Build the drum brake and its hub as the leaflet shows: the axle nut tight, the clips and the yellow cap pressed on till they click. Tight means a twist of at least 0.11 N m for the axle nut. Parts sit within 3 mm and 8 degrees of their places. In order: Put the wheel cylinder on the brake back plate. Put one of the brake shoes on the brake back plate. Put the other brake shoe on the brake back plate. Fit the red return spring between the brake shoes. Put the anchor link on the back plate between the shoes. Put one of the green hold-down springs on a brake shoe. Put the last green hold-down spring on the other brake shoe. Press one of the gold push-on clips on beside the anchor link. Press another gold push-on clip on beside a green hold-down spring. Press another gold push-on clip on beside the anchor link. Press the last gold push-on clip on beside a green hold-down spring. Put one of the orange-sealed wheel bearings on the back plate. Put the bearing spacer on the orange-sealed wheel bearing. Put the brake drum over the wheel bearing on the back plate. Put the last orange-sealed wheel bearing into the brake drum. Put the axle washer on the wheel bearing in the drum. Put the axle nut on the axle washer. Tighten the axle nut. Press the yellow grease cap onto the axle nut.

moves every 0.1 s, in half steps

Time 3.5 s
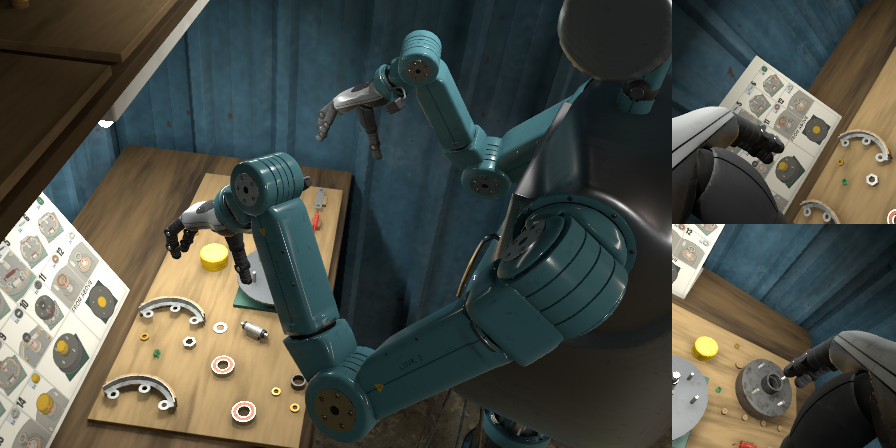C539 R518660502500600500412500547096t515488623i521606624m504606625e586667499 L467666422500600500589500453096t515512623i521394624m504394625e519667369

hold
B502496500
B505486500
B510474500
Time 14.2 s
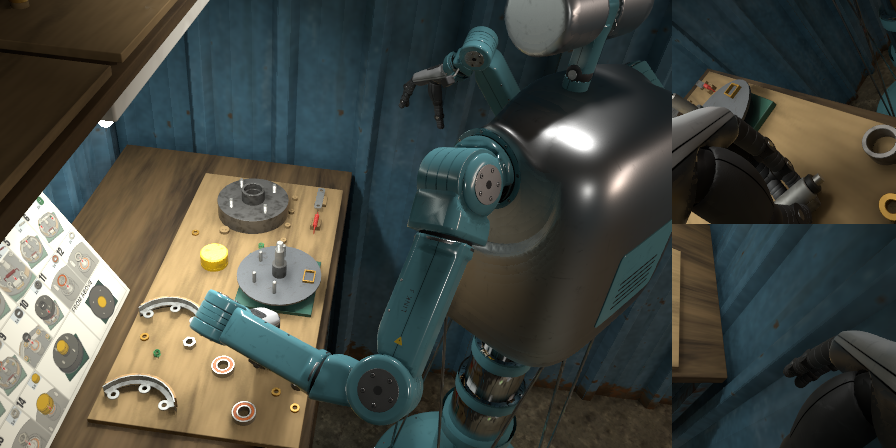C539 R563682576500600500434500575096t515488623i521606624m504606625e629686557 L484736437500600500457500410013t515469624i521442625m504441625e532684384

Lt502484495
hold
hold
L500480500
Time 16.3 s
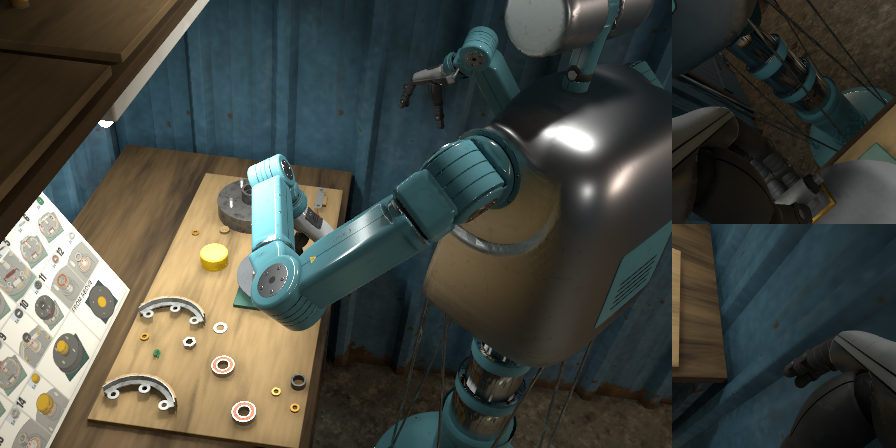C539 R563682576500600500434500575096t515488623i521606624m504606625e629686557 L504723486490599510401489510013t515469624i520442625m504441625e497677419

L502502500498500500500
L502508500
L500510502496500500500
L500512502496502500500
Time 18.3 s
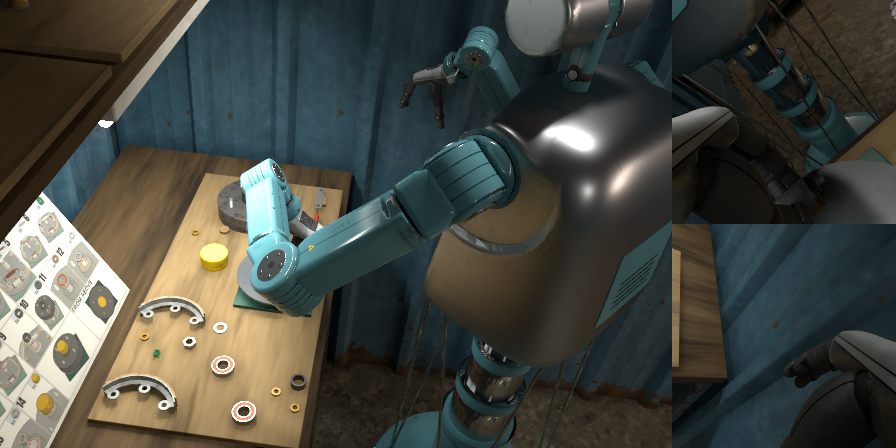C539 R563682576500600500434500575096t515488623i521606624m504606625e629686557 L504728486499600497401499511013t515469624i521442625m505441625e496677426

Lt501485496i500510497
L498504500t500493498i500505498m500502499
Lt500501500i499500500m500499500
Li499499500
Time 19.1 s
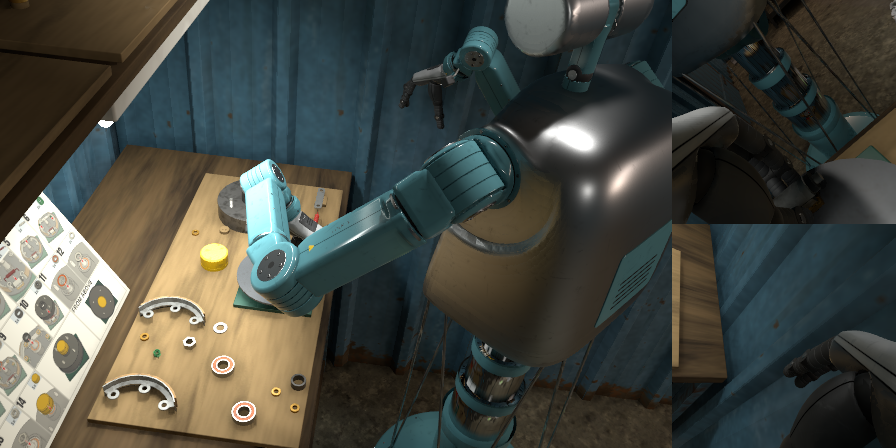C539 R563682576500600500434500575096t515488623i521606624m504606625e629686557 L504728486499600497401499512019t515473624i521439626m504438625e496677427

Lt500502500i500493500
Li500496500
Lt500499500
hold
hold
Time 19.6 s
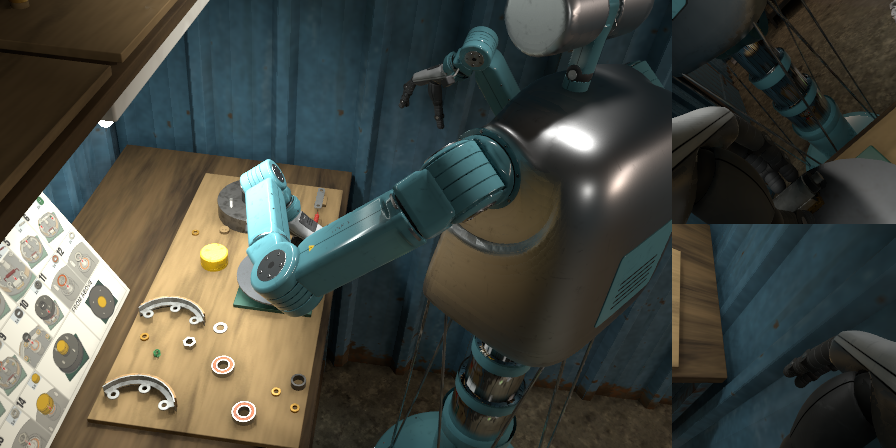C539 R563682576500600500434500575096t515488623i521606624m504606625e629686557 L504728486499600497401499512027t515475624i521432626m504432625e496677427

L498480500e488486499
L498458500e477472496
L498426498500498500500e469456491
L497404494500492498500e466448484
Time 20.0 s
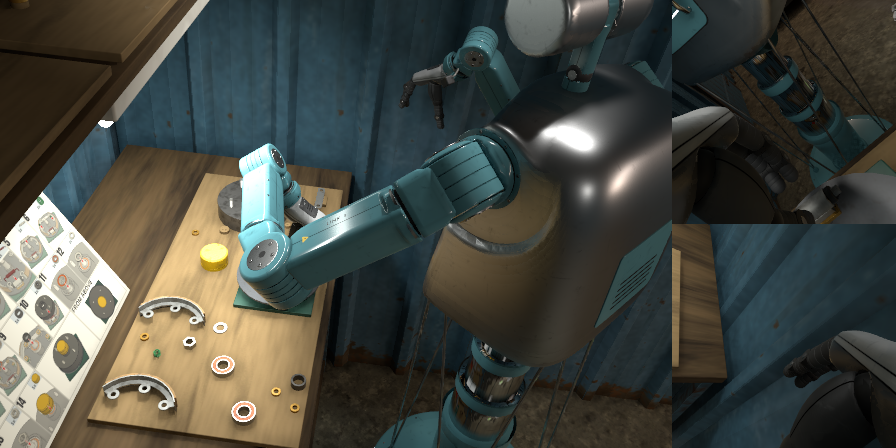C539 R563682576500600500434500575096t515488623i521606624m504606625e629686557 L504717486499600497401499510027t515474624i521432626m504432625e492671425

L483412476500474500500e475448455
L469438455500454500500
L453470441500438500500
L443494440502430500500
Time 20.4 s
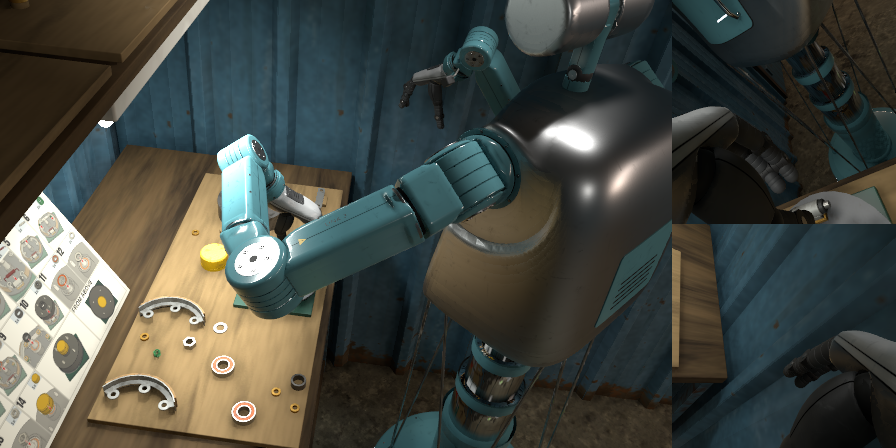C539 R563682576500600500434500575096t515488623i521606624m504606625e629686557 L496706477499600497403498474027t515474624i521432626m504432625e488660410

L430510450502426500500
L417518463502426502500
L401524479502426502500
L392530490502426502500
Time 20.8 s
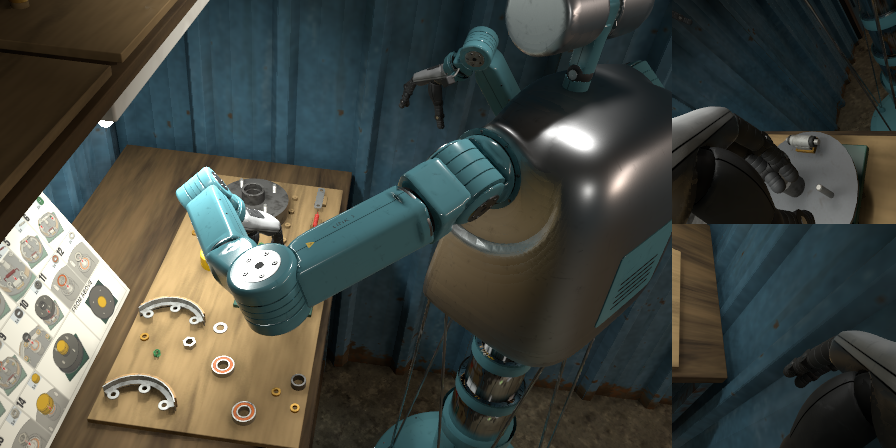C539 R563682576500600500434500575096t515488623i521606624m504606625e629686557 L477710470500600499432499427027t515474624i521432626m504432625e491650395

L389534494500426502500
L387534495500426502500
L387534497502428502500
L387534497502428502500
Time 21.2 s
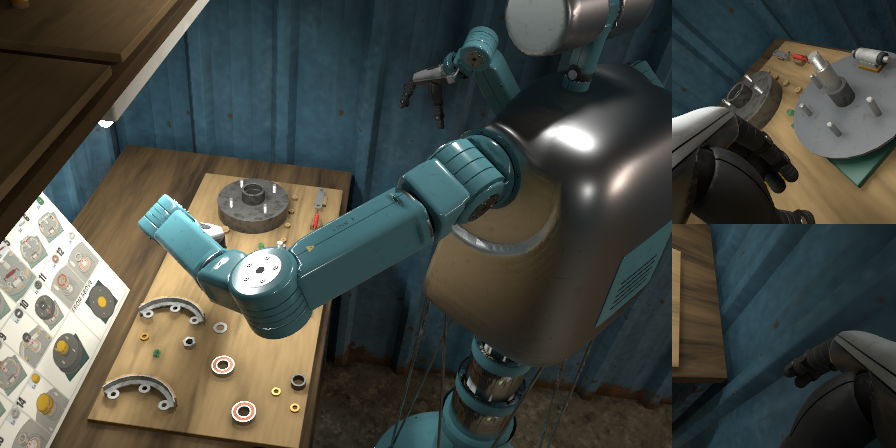C539 R563682576500600500434500575096t515488623i521606624m504606625e629686557 L453717469501600499479499402027t515474624i521432626m504432625e492652395

L391534498500430502500
L401532499500434502500
L426524500500450502500
L454514501500468502500
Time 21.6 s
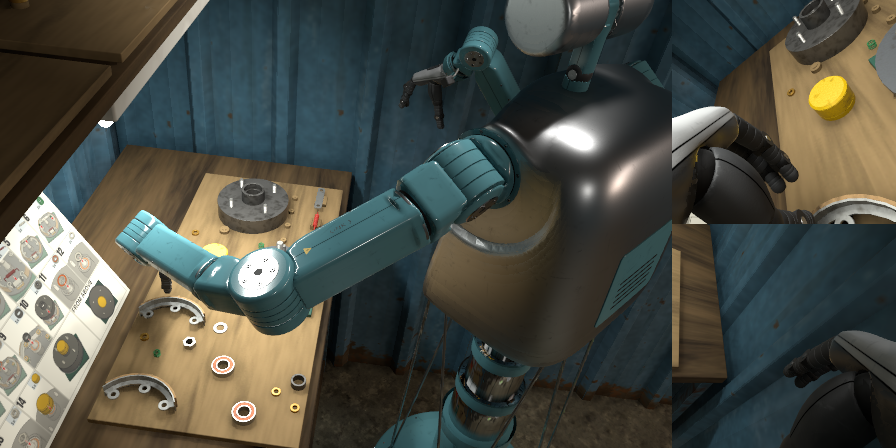C539 R563682576500600500434500575096t515488623i521606624m504606625e629686557 L434723468501600500522500402027t515474624i521432626m504432625e491658401

L478508502500486502500
L494504503500496502500
hold
hold
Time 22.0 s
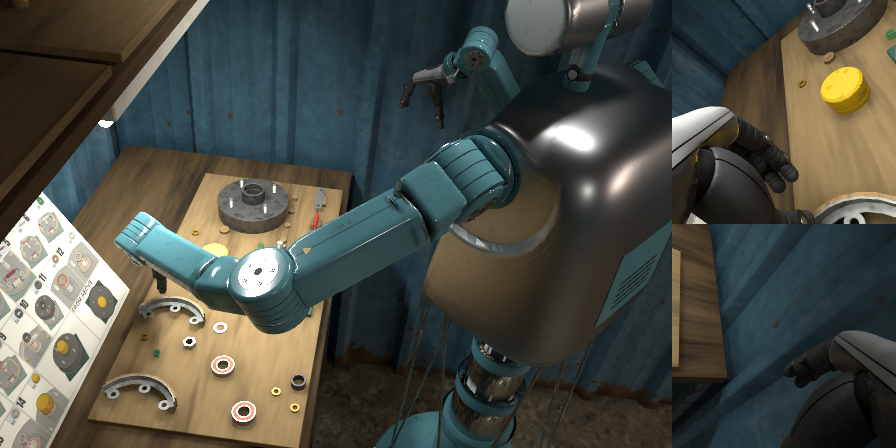C539 R563682576500600500434500575096t515488623i521606624m504606625e629686557 L433723469500600500526500403027t515474624i521432626m504432625e491658402

L500514500t500497500i500503500m500503500
L498530500t500496499i500504499m500502499
L500544502t501486496i500510497m500505498
L500548502t500499500i500502500m500501500
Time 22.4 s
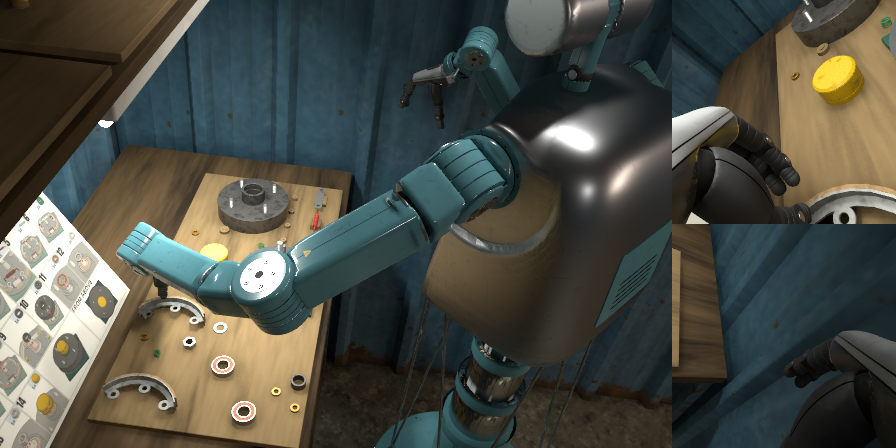C539 R563682576500600500434500575096t515488623i521606624m504606625e629686557 L433730469500600500525500403013t515466622i521439624m505436624e491661404

L500538500t501493499i500505499m500503500
L500522500t500505502i500496501m500500501
L500510500t500497500i500502500m500501500
Lt500505501i500496501m500499500
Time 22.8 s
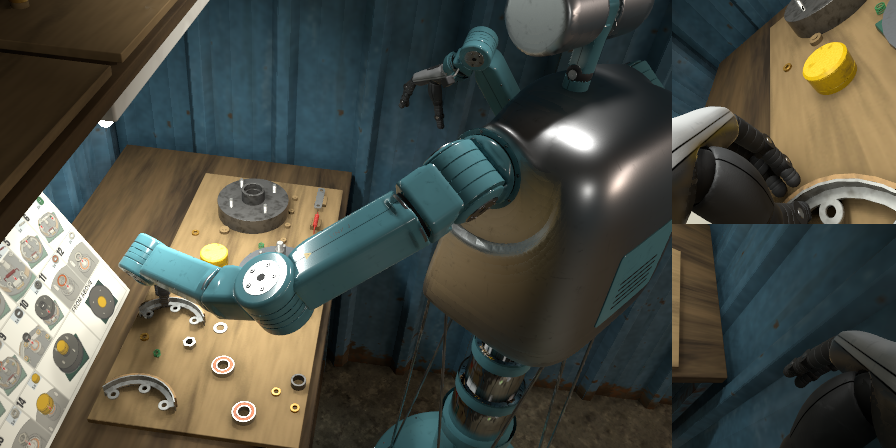C539 R563682576500600500434500575096t515488623i521606624m504606625e629686557 L433734469500600500525500403014t515467624i521439625m505436625e492665407

hold
hold
Lt500499500i500502500m500502500
Lt500496500i500504500m500504500
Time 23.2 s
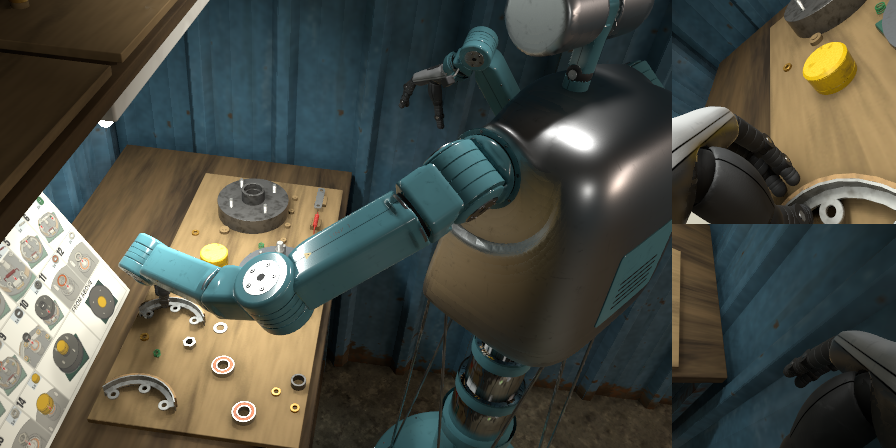C539 R563682576500600500434500575096t515488623i521606624m504606625e629686557 L433734469500600500525500403017t516469624i521437625m505437625e492665407

Li500504500
Lt500497500i500505500m500504500
Lt500497500i500505500m500504500
Lt499497500i500505500m500504500
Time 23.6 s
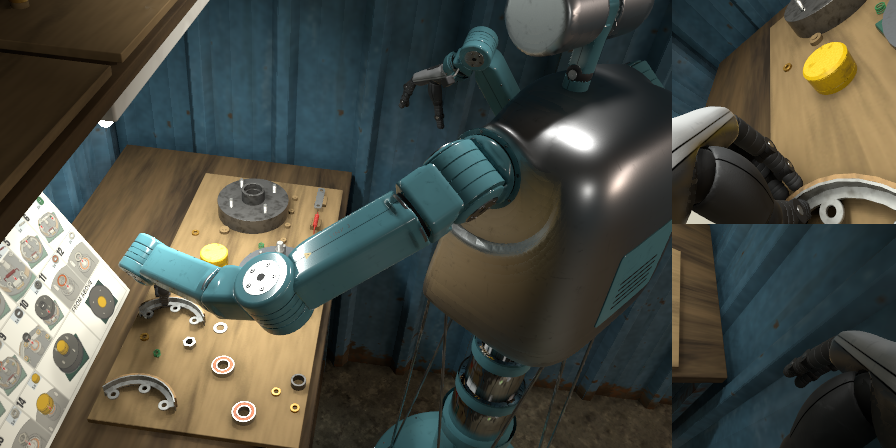C539 R563682576500600500434500575096t515488623i521606624m504606625e629686557 L433734469500600500525500403007t516465624i521443625m505442625e492665407

Lt499497500i500505500m500504500
Lt500497500i500505500m500504500
Lt500501500i500505500m500504500
Li500500499m500504500
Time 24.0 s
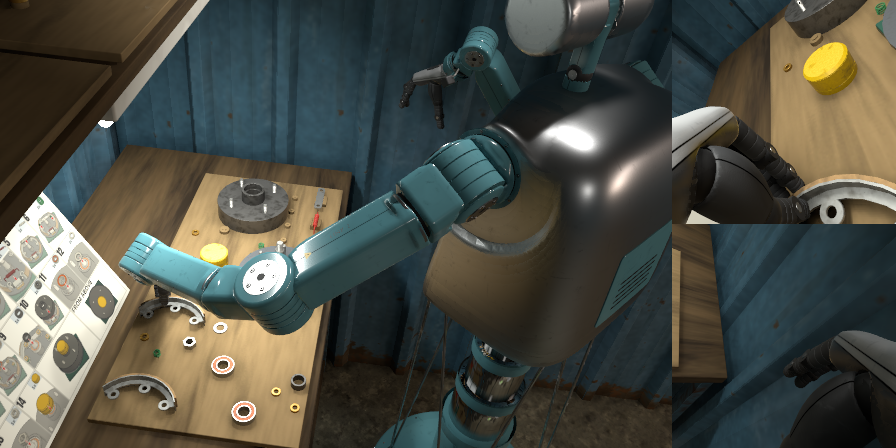C539 R563682576500600500434500575096t515488623i521606624m504606625e629686557 L433734469500600500525500403003t515465624i521447626m505446625e492665407

Lt500494498i500505497m500501499
Lt502481494i499511495m500502498
Lt503472489i498517493m500505497
Lt503472488i498518492m500507496
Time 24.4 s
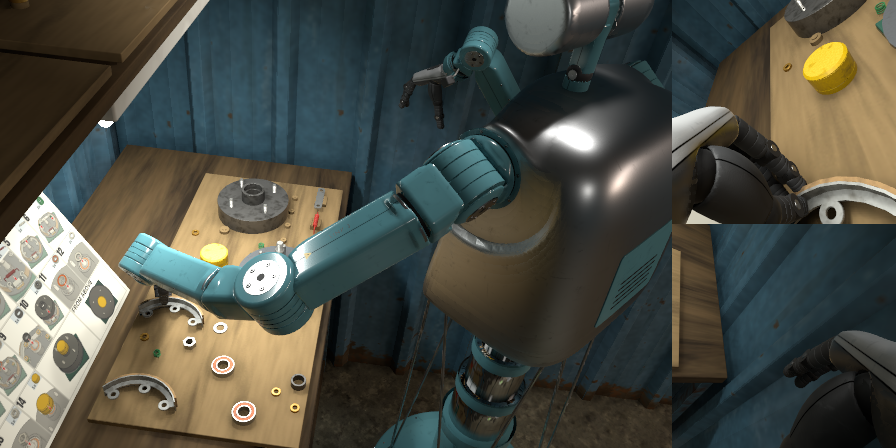C539 R563682576500600500434500575096t515488623i521606624m504606625e629686557 L433734469500600500525500403000t515462624i525449625m504446625e492665407

Li496519491m500509496
Lt504473488i494516492m500510495
Li497517492
hold
